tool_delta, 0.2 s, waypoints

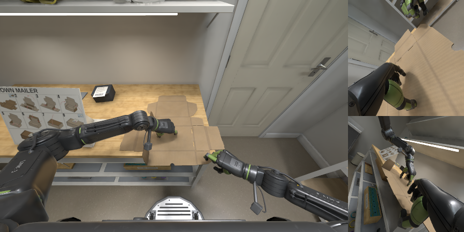R 161 537 193, -47 82 33, -68 -57 46, 29, tips 16 17 107, 16 77 108, 6 44 74, -10 40 66, -22 39 59. L -37 544 350, -4 96 26, -98 1 -19, 49, tips 15 -3 124, 15 -91 125, 6 -44 74, -10 -41 66, -22 -39 60. Base. Head 0 48. Camera 1423, 0 74 67, 100 0 0

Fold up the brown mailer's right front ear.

R500500500500500500499t500500500i500500500m500500500r500500500l500499500 L502500507500500500499t500500500i500500500m500500501r500500500l500500500 B500500500
